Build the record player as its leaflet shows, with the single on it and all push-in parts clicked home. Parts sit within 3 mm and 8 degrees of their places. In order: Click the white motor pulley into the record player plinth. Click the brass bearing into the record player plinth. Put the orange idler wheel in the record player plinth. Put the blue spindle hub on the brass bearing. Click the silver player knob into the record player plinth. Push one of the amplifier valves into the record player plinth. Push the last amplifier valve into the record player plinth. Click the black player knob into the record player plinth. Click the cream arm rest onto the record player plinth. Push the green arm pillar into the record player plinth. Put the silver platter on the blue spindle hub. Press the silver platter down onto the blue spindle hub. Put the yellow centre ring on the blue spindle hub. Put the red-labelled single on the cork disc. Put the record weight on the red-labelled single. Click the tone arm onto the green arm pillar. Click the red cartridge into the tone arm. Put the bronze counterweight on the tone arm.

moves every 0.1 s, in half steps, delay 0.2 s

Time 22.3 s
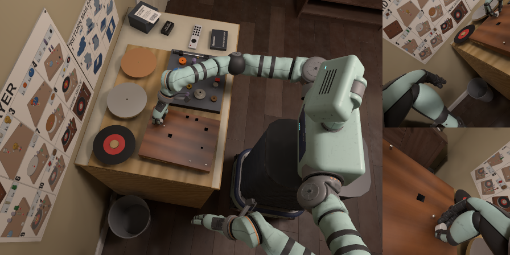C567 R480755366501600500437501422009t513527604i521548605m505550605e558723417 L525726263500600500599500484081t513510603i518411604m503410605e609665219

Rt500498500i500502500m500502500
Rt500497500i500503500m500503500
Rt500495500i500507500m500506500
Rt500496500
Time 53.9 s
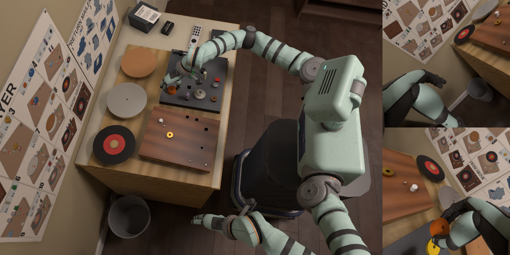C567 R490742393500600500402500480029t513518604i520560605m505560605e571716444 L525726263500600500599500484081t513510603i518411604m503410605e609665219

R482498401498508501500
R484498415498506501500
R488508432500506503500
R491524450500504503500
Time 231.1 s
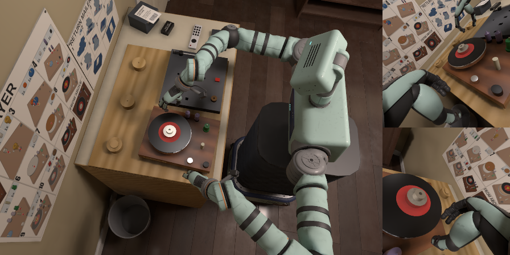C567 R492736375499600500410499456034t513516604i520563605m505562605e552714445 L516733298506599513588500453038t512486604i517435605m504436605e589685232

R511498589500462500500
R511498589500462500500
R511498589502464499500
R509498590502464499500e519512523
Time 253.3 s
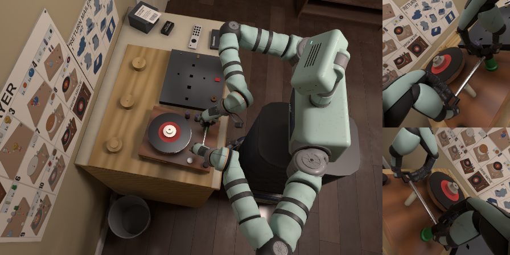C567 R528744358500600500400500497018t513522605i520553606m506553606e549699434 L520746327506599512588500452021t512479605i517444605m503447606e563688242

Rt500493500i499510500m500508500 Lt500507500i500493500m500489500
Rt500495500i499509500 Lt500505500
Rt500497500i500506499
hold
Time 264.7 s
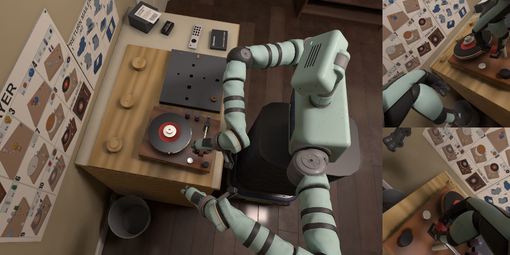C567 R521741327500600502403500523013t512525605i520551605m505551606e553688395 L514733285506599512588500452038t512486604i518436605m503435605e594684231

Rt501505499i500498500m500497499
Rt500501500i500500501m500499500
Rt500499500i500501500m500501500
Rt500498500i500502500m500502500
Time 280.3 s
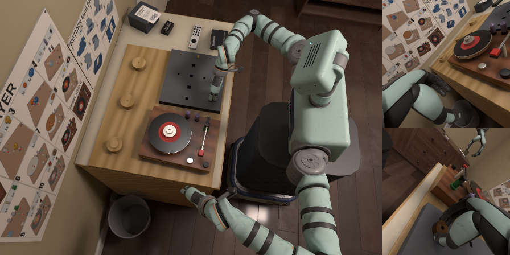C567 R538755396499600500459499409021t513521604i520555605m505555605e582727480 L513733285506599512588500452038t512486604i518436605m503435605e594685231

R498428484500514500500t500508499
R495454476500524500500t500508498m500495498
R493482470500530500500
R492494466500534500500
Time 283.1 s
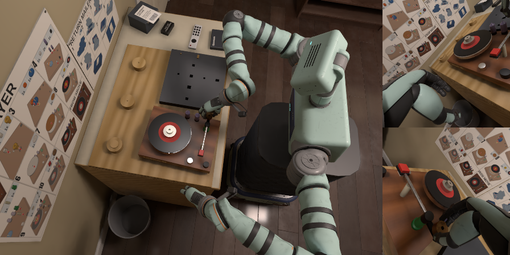C567 R530741365499600500401499490021t512521605i520555605m505555605e552694443 L513733285506599512588500452038t512486604i518436605m503435605e594684231

hold
hold
Rt500504499i500499500m500497499
Rt500499500i500499500m500499500
Ri500501500m500501500
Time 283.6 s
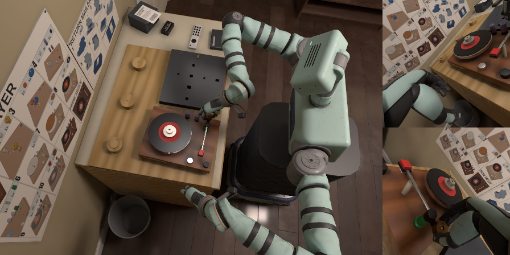C567 R530744365499600500401499490022t512521605i520555605m505555606e552696443 L513733285506599512588500452038t512486604i518436605m503435605e594684231

Rt500498500i500502500m500502500
Rt500498500i500503500m500503500
Rt500497500i500504500m500503500
Rt500493500i500508500m500508500
Rt500492500i500510500m500510500
hold
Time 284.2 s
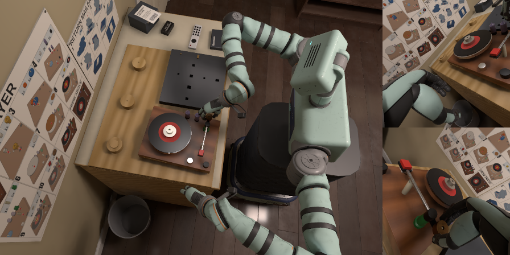C567 R530744365499600500401499490027t512518605i520558605m505558606e552696443 L513733285506599512588500452038t512486604i518436605m503435605e594684231

hold
hold
hold
hold
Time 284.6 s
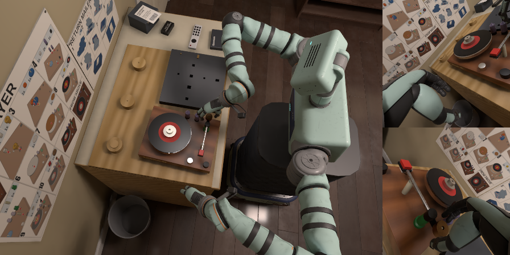C567 R530744365499600500401499490044t512511605i520568605m505568606e552696443 L513733285506599512588500452038t512486604i518436605m503435605e594684231

hold
R501490502e500504500
R501476502e502496499
R503460500e503480498
R504444502e507466502
R498438511500496500500e511470512
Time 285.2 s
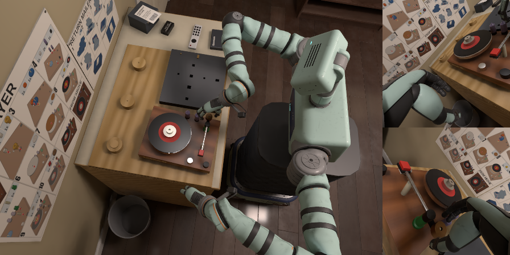C567 R529742365499600500401499490044t512511605i520568605m505568606e552696443 L513733285506599512588500452038t512486604i518436605m503435605e594684231

R493440525500488500500e515490531
R487454539500478500500e519512550
R482472553500472500500e525532564
R479482560500468500500e527546564
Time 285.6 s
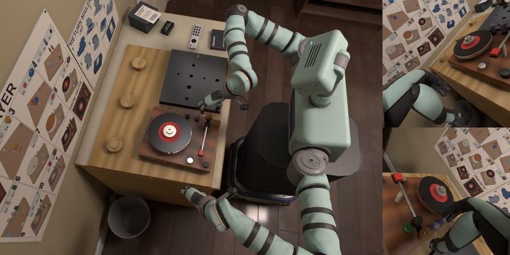C567 R529730368499600500401499486044t512511605i520568605m505568606e555690446 L513733285506599512588500452038t512486604i518436605m503435605e594684231

R479486563500466500500
R479488563500466500500
R479486560501466502500
R481488551501470502500
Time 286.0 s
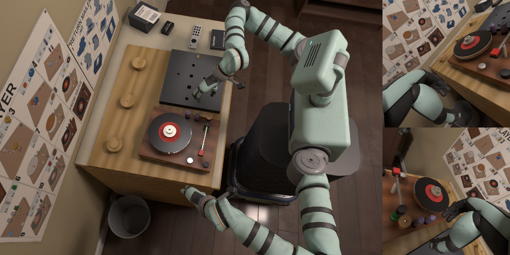C567 R524725380499600499407499463044t512511605i520568605m505568606e561698461 L513733285506599512588500452038t512486604i518436605m503435605e594684231

R487492539500478500500
R495494524500488500500
hold
R501496502
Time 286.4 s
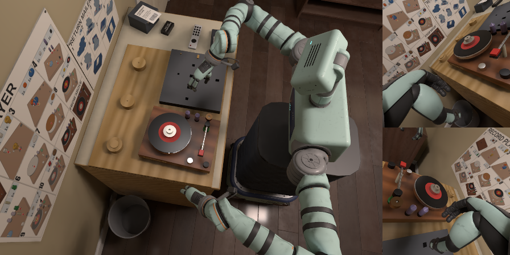C567 R519723391499600499418499443044t512511605i520568605m505568606e567704469 L513733285506599512588500452038t512486604i518436605m503435605e594684231

hold
hold
hold
hold
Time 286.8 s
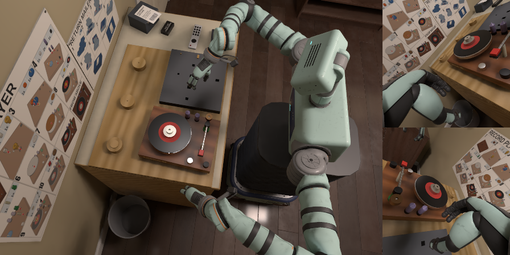C567 R519723392499600499419499442044t512511605i520568605m505568606e568704469 L513733285506599512588500452038t512486604i518436605m503435605e594684231

hold
hold
hold
hold
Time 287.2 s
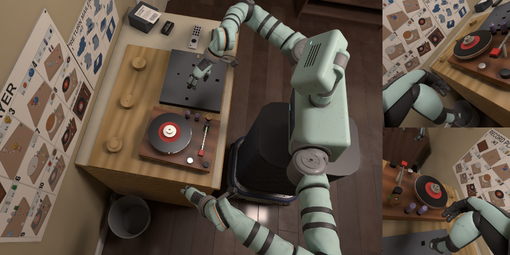C567 R519723392499600499419499442044t512511605i520568605m505568606e568704469 L513733285506599512588500452038t512486604i518436605m503435605e594684231

hold
hold
hold
hold
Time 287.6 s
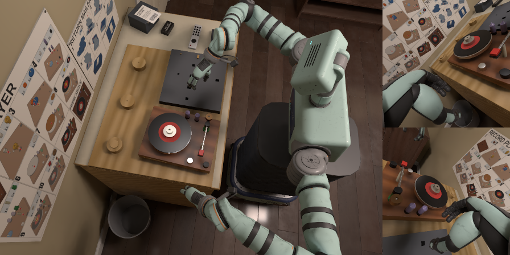C567 R519723392499600499419499442044t512511605i520568605m505568606e568704469 L513733285506599512588500452038t512486604i518436605m503435605e594684231

done
